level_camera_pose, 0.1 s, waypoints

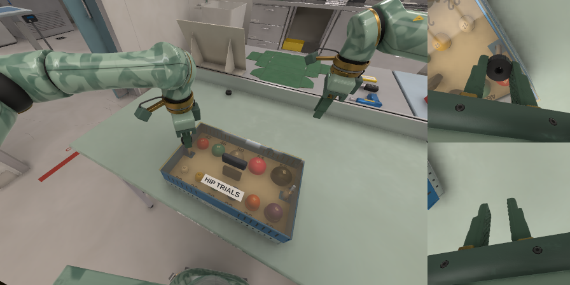R 322 295 376, 1 100 0, 46 0 89, 24. L -80 341 302, 0 100 1, -30 -1 95, 29. Base. Camera 456, 0 76 65, 100 0 0
R580574344501600500546500589024 L480585325500600501470499595029 B500500500

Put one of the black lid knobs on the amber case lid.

L480587325501600500470500595000
